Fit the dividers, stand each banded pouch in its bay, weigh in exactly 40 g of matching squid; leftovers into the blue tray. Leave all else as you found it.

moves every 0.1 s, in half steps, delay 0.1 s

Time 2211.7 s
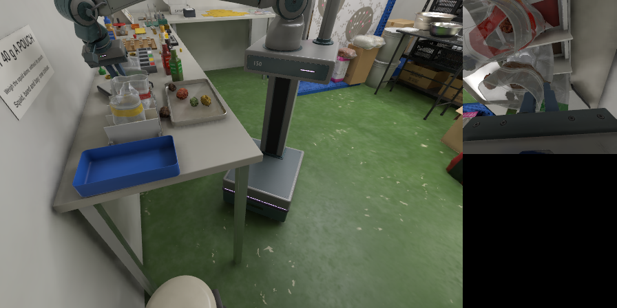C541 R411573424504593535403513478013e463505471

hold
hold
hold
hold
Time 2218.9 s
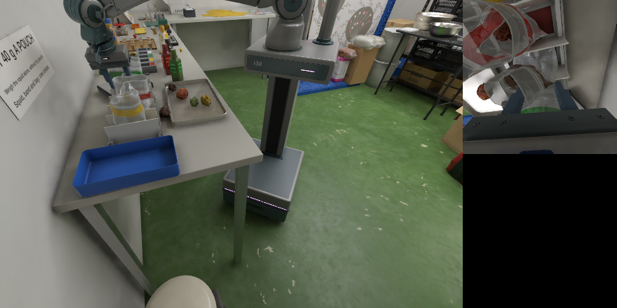C541 R410576423499596527403505478052e462505477

hold
hold
hold
hold
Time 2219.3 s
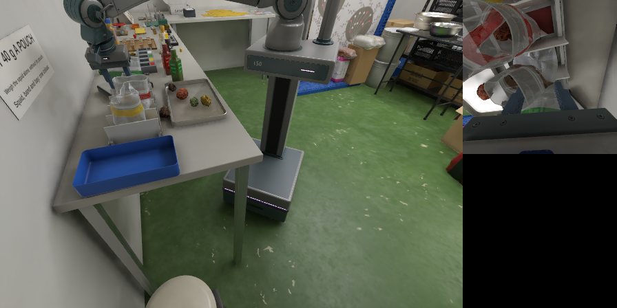C541 R410576423499596527403505478052e462505477

hold
hold
hold
hold
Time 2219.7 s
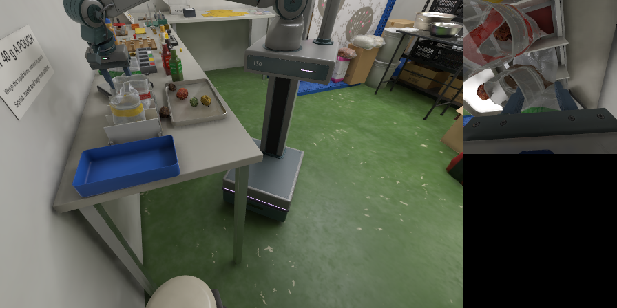C541 R410576423499596527403505478052e462505477

hold
hold
hold
hold
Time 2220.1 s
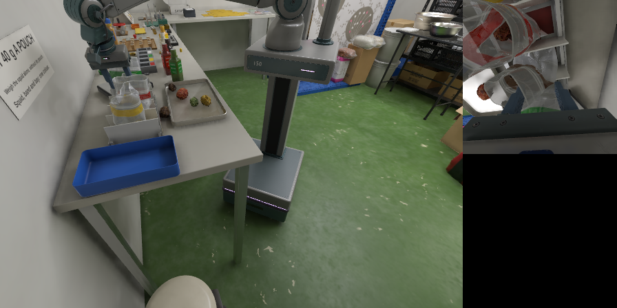C541 R410576423499596527403505478052e462505477

hold
hold
hold
hold
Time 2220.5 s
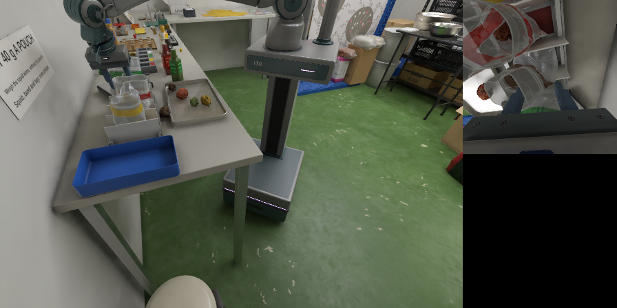C541 R410576423499596527403505478052e462505477

hold
hold
hold
hold
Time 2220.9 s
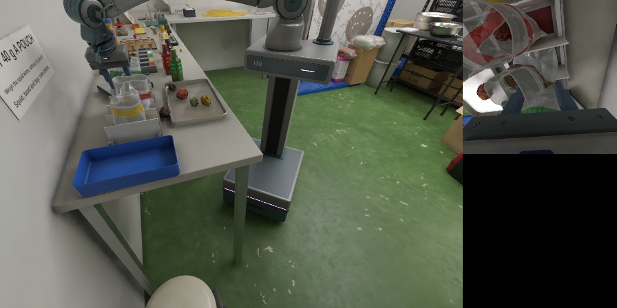C541 R410576423499596527403505478052e462505477

hold
hold
hold
hold
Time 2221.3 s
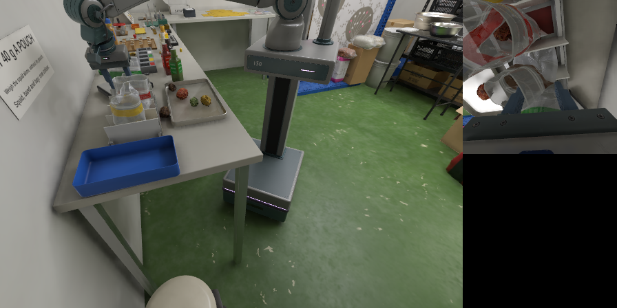C541 R410576423499596527403505478052e462505477

hold
hold
hold
hold
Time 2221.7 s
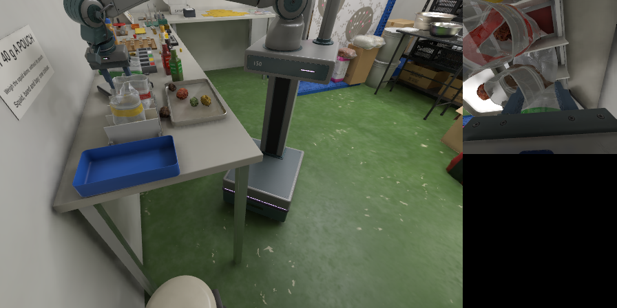C541 R410576423499596527403505478052e462505477

hold
hold
hold
hold
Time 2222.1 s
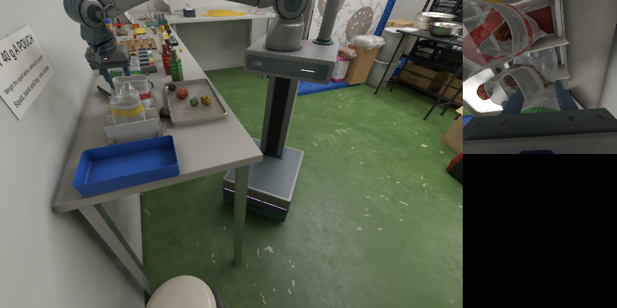C541 R410576423499596527403505478052e462505477

hold
hold
hold
hold
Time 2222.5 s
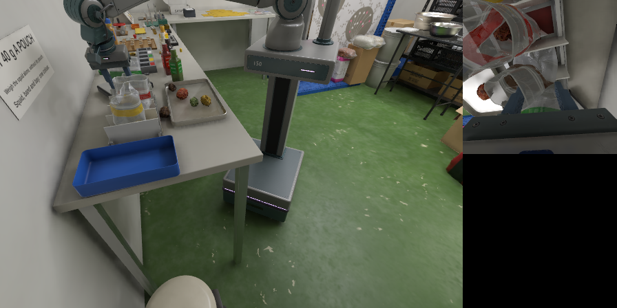C541 R410576423499596527403505478052e462505477

hold
hold
hold
hold
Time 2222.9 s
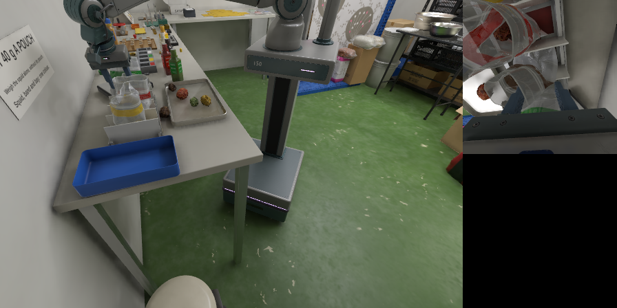C541 R410576423499596527403505478052e462505477

hold
hold
hold
hold
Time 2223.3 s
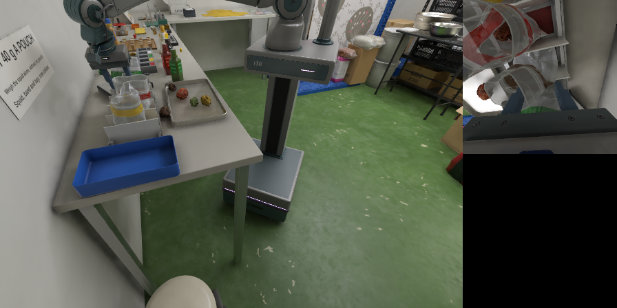C541 R410576423499596527403505478052e462505477

hold
hold
hold
hold
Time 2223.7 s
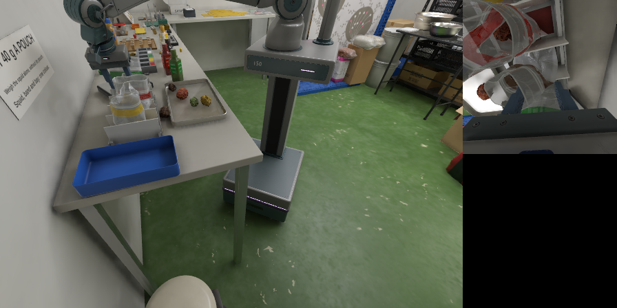C541 R410576423499596527403505478052e462505477

hold
hold
hold
hold
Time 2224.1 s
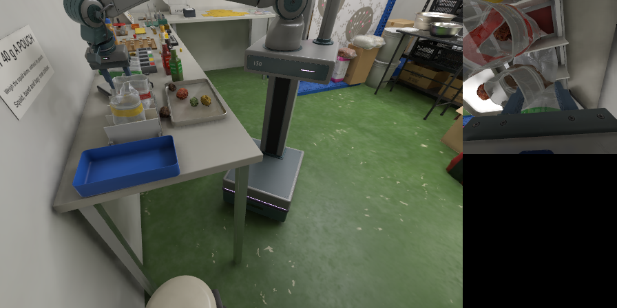C541 R410576423499596527403505478052e462505477

hold
hold
hold
hold
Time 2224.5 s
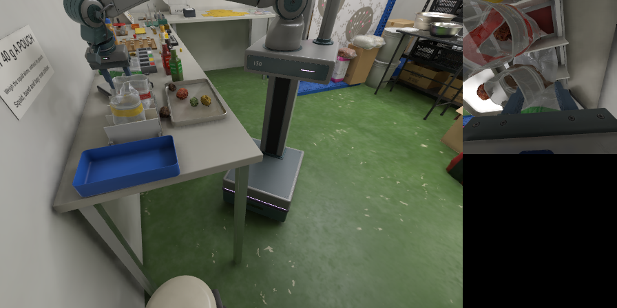C541 R410576423499596527403505478052e462505477

hold
hold
R500500500503500501488
R500500500503502503500
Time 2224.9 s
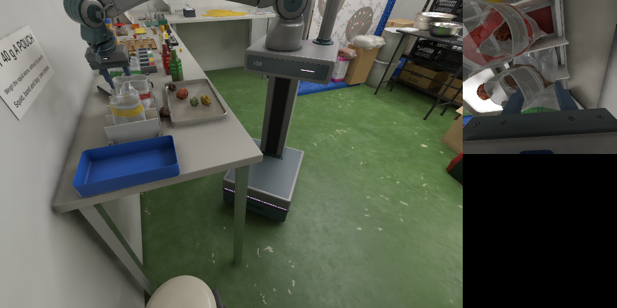C541 R410576423499596527403505478047e462505477

R503502501506502504488
R503502501507502501500
R501504502507502497490
R500504500505504496500
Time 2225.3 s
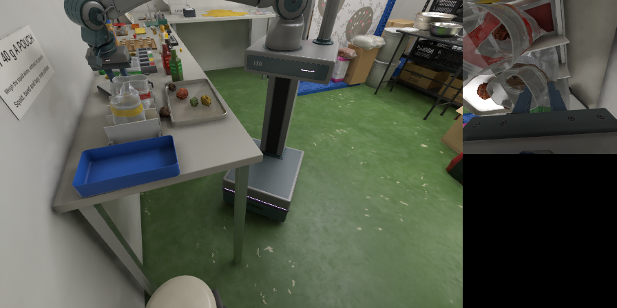C541 R410577423498595531402505480019e462505475

R500504500504506494494
R501500502503508492500
R501498502504510489500
R501496502507510491500
